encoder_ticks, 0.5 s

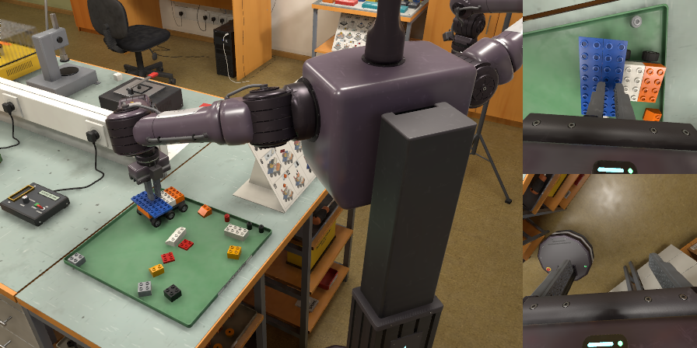R joints -5 117 -4 107 -73 23 110, 388 -475 303, 0 0 -100, 0 -100 0, 110. L joints 68 60 -85 70 -73 -6 -57, 502 441 86, 1 1 -100, 42 -91 0, 13. Torso joints 815. Base. Camera -724 498 970, 78 -25 -57, -32 -95 -3
1997,3380,2002,3260,1215,2312,3301,110,2823,2731,1081,2842,1222,1983,1403,13,815,0,0,2048

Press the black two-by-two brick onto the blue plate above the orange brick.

1996,3379,2002,3260,1215,2312,3301,110,2773,2889,1098,3065,1244,1964,1470,44,815,0,0,2048
